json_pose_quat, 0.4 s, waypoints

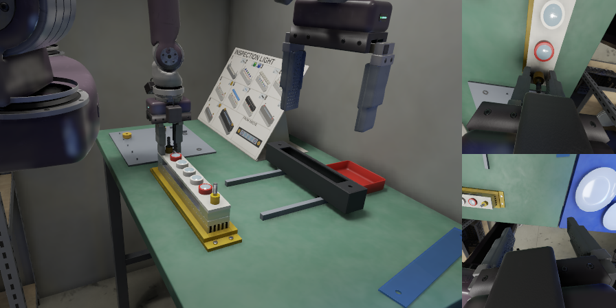R 381 -326 293, 0 0 -100, 31 -95 0, 94. L 330 132 74, 0 0 -100, -100 -1 0, 30. Base. Camera 81 -643 405, 44 81 -39, 89 -46 5
{"right": {"position": [0.381, -0.326, 0.293], "rotation": [0.002, -0.988, -0.157, 0.000], "gripper": 0.094}, "left": {"position": [0.330, 0.132, 0.074], "rotation": [0.001, 0.711, -0.703, -0.002], "gripper": 0.030}, "base": [0.000, 0.000, 0.000]}

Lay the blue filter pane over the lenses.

{"right": {"position": [0.401, -0.328, 0.275]}, "left": {"position": [0.330, 0.132, 0.098], "rotation": [0.001, 0.711, -0.703, -0.001]}, "base": [0.001, 0.000, 0.000]}
